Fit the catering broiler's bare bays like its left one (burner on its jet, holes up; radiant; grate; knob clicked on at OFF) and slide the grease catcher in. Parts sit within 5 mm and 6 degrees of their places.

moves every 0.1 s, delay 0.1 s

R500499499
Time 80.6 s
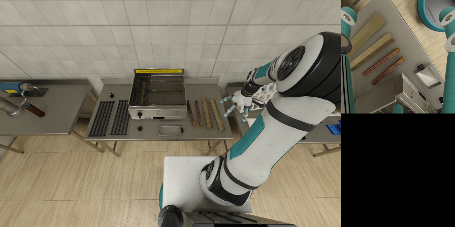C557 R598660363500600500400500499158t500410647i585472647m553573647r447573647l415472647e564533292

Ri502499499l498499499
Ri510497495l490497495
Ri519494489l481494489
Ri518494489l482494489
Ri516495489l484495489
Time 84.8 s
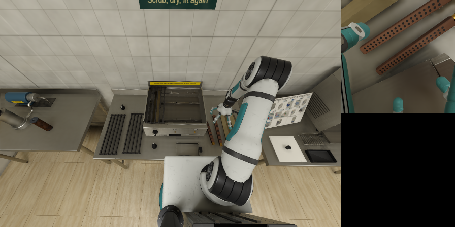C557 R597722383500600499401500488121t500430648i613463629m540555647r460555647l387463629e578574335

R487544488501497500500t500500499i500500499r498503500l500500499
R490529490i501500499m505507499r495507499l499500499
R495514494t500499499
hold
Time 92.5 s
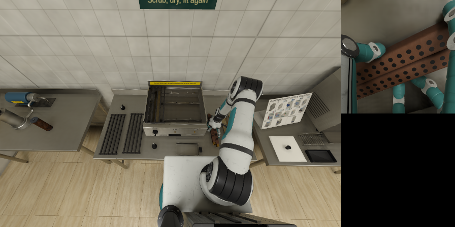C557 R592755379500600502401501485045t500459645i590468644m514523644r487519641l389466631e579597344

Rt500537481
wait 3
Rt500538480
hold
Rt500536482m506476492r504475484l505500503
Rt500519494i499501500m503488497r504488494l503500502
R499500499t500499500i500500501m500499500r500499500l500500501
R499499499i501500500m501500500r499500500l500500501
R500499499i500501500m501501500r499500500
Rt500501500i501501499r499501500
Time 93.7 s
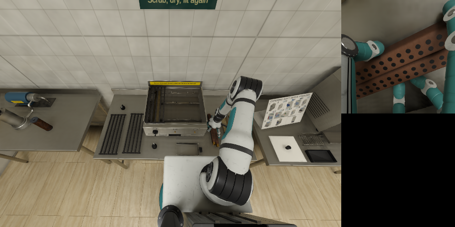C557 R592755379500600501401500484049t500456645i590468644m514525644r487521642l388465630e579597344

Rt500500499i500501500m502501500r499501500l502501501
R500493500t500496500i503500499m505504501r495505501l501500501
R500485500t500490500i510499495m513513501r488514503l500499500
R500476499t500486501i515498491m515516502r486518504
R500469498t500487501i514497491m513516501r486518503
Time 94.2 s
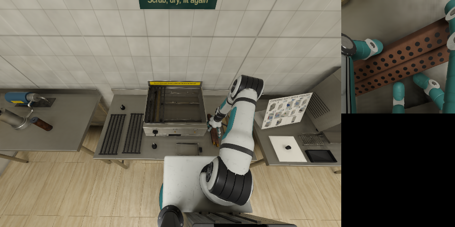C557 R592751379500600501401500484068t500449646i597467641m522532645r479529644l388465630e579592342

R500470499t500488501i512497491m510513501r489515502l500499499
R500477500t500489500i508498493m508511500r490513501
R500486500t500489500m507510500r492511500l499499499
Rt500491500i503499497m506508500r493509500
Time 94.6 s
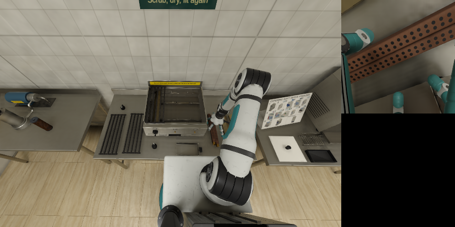C557 R592740379500600500401500484107t500434646i610464631m535548647r465548647l388464629e578583340

Rt500495500
Rt500499500m502503500
Rt500504500m500499500r500499500
R501499491499501499500t500510500m497496500r503496500
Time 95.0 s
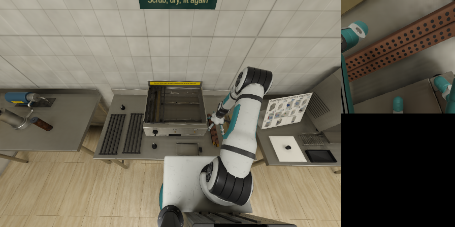C557 R592739379500600500401500484122t500428647i612463629m540554647r460555647l387463629e578583340

R503500478497502498500t500512500m495494500r505493500
R506501463495503497500t500512500m494492500r506492500
R509501451493504497500t500508500m497496500r503496500
R510501444492505496500t500505500m497496500r503496500
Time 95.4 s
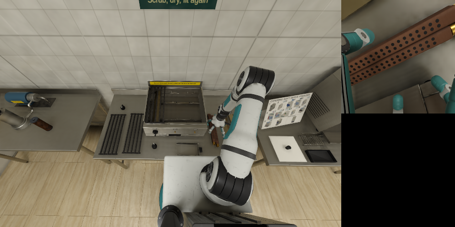C557 R594740367503600494401503488102t500441647i612463629m534548647r465547647l387463629e580581338

R510501441491505495500t500499500m500499500r501500500
R510501441491504495500t500508499i498501502m491488498r509488498l502501502
R510501443491504495500t500502500i501500500m499499500r501499500l501500500
R508501453493504496500t500506500i500500501m497496500r503496500l501500501
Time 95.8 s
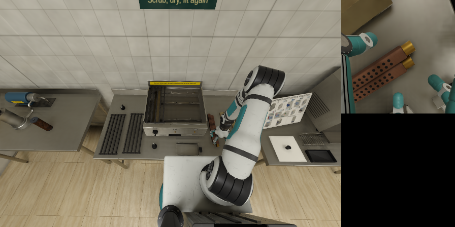C557 R599740341509598482401508494087t500447646i612464630m530541646r470541646l388463630e586579335

R506500466495503497500t500499501i501500499m502503501r498503501l499500499
R504500480496502498500t500499500
R501500492i501500499
Ri503499497l498499498
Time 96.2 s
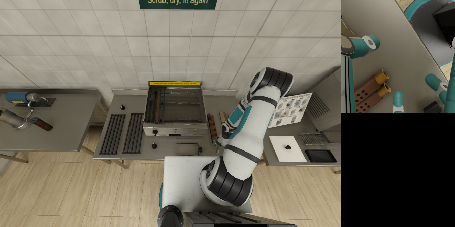C557 R602741329512596474401512498090t500447647i610465632m531543647r469543647l389464631e588579334

hold
hold
R500507500l499500499
R500519500
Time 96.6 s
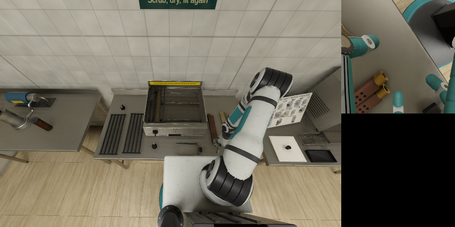C557 R602741329512596474401512498090t500447646i611464631m531543647r469543647l387463629e588581334

R499525500
R499523500l498499498
R500516502
R500508507l498499498
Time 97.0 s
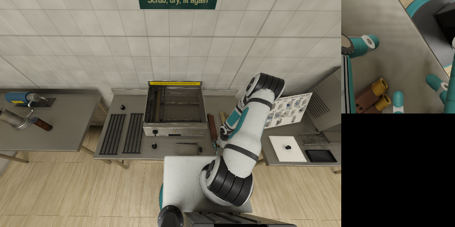C557 R602751329512596474401512498091t500447646i611464631m531543647r469543647l388464630e590590337

R500503512
R500501515
R500500520
R501499527r495500500
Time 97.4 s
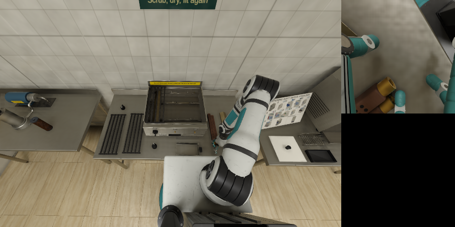C557 R602753335512596474401512497089t500447646i611464631m531543647r474543646l387463629e587592339

R501499530r494500500
R501499531r493501500
R500500530r492501500
R500500530r491500500
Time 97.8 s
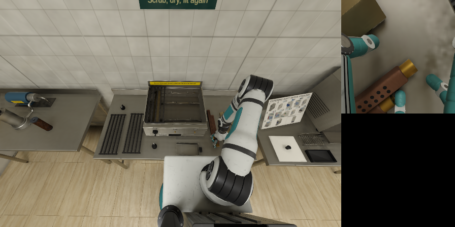C557 R601753347512596474401512497090t500447646i611464631m531543647r472544646l387463629e584594341

R501499530
R501499530r492500500
R501499529
R501499529r495500501
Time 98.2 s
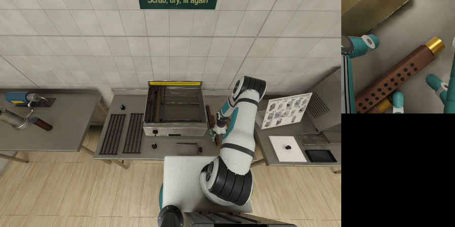C557 R601753360512596474401512497091t500447646i611464631m531543647r468543646l387463629e581598343

R500499528
R500500525
R501495516
R501489503r496500500
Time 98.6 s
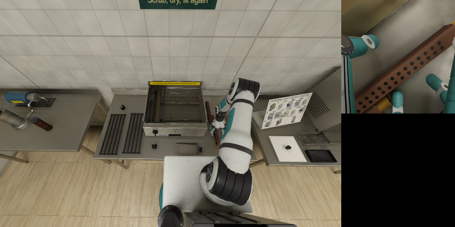C557 R601752372512596474401512497091t500447646i611464631m531543647r467543647l387463629e578601345

R500478500
R499466505501500500500r500499500
R497469523504500501500r503500500
R495484543507500503500r504500500
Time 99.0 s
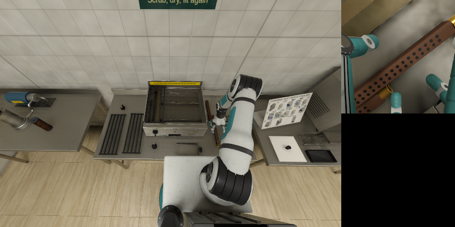C557 R601742375512596476401512497092t500447646i612464631m531543647r464543647l387463629e577591343

R494496556509500505500
R493499560510500505500
R493499558510500505500
R494499556510500504500
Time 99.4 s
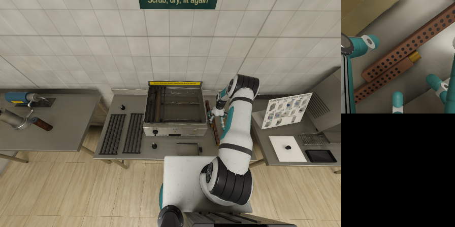C557 R597739400505599489400505498091t500447646i612464630m531543647r468543647l387463629e575599345

R495499547509500503500
R496499534507500503500
R498499519504500502500
hold
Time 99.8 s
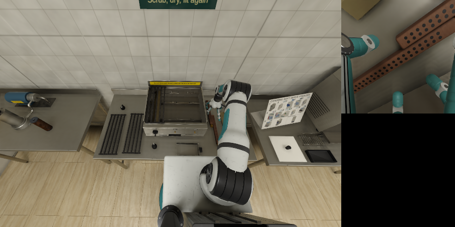C557 R595739418500600499400500499091t500447646i612464630m531543647r468543647l387463629e574608347

R500499500
hold
Ri501499499m500499500
R496505499498500500500t500504500m498497500r503497500
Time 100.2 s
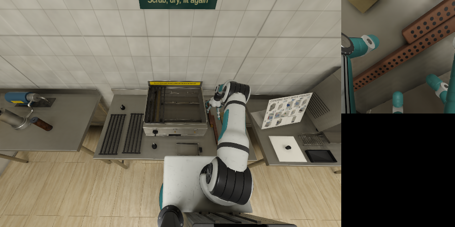C557 R595739419500600500400500499091t500447646i612464631m531543647r468543647l387463629e574608347

R490514500495500500500t500507500m496494500r505494500
R489519500495500500500t500510500m494492500r506492500
R494519499t500511500m493491500r507491500
R498517498t500502500m499499500r501499500
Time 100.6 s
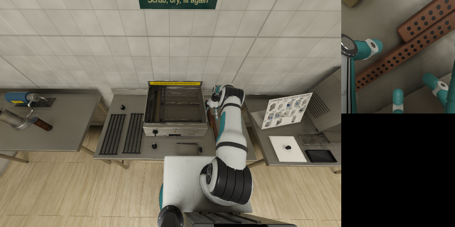C557 R591747419500600494400500499072t500457647i612463630m526535647r474536647l387463629e572618347

R500517499t500512497i499501501m493490497r507490497l502501502
R500516500t500502500i500500499m499498500r502498500l501500500
R500514499t500502500i501500499m499498500r502498500
R500509499t500509498i499500501m495492498r506492498l502501501
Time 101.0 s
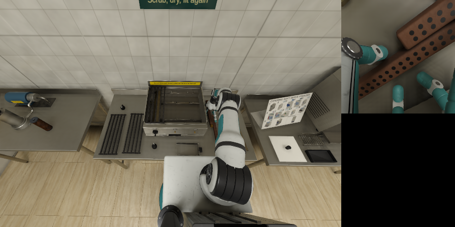C557 R591754419500600494400500499061t500462646i612464630m523531646r477531646l389464630e571626347

R500504499t500500501i501500499m499499500r501499500l498500499
R500501499t500502501m498498500r502497500
Rt500502501m498498501r502497501
Rt500508501m495494501r504494501
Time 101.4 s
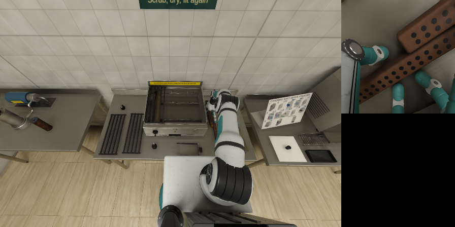C557 R591756420500600494400500499052t500466646i612464629m520528646r480527646l387463629e571628347

Rt500510500m494491500r506492500
Rt500511500m493491500r507491500
Rt500511500m493490500r507490500
Rt500502500m493490500r507490500
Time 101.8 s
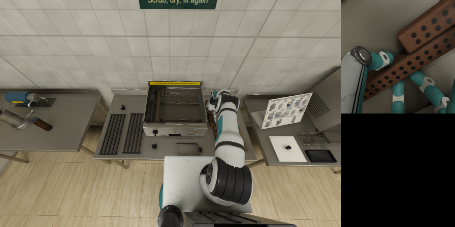C557 R591756420500600494400500499028t500478647i613464629m513518647r487518647l387463629e571628347

Rt500511494i499500502m495493495r505493495l501500501
R500500498t500525482i497501503m488483485r512483485l504501503
Rt500537470i494502505m484476476r516476476l507502506
Rt500536471i494502505m485475478r515475478
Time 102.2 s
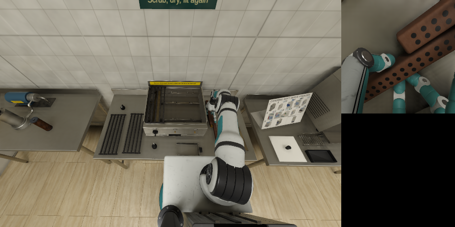C557 R591756419500600494400500499020t500480645i611464631m507516644r493516644l391465632e571628347

Rt500536472i494502505m488474480r513474480l506502505
Ri494502505r511473480l506502505
Ri494502505m489473480l506502505
Ri494502505l506502504
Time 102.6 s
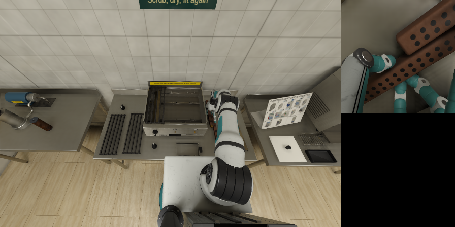C557 R591756419500600494400500499020t500480645i609465633m507515644r493515644l397467638e571628347

R500497500
Ri494501505m490472480r510472480
Ri494501505r509472480l504501502
Rt500536471i494501505m491472480l505501503
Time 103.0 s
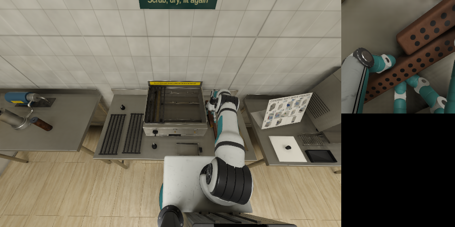C557 R591756419500600493400500499020t500480645i608466634m507515644r493515644l403468641e571628347

R500498500
Ri492502506m492472480r508472480l504501502
hold
hold
Rm493471481r507471481l502501501
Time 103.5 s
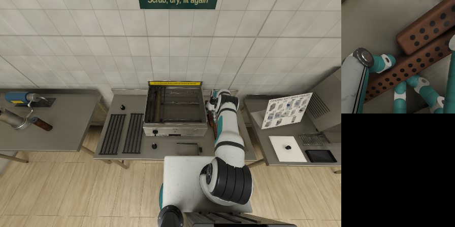C557 R591755419501600493400501499020t500480645i606466635m507515644r493515644l408470644e571628347

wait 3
Rm494471481r506471481l502501501
hold
hold
Rm495471481r505471481
hold
hold
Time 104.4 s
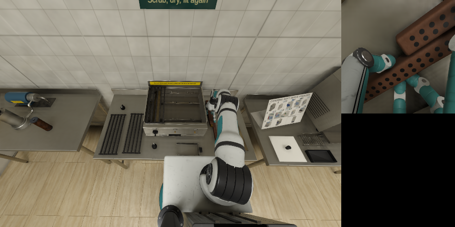C557 R591755419501600493400501499020t500480645i606467636m508515644r492515644l410471645e571628347

Rm496471481r504471481
hold
Rm497470482r503471482
hold
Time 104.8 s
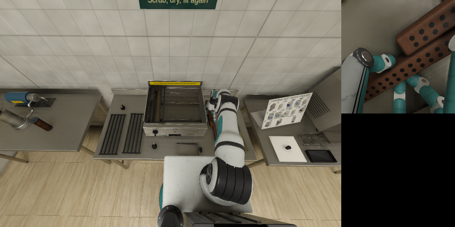C557 R591755419501600493400501499020t500480645i606467636m508515644r492515644l410471645e571628347

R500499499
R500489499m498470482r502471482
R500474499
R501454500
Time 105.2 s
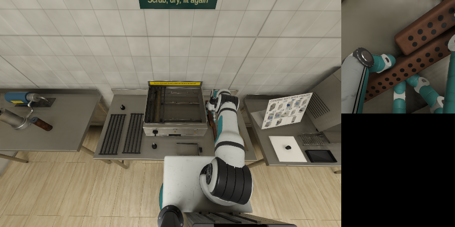C557 R591753419501600493400501499020t500480645i602467639m508515644r492515644l410471645e571622347

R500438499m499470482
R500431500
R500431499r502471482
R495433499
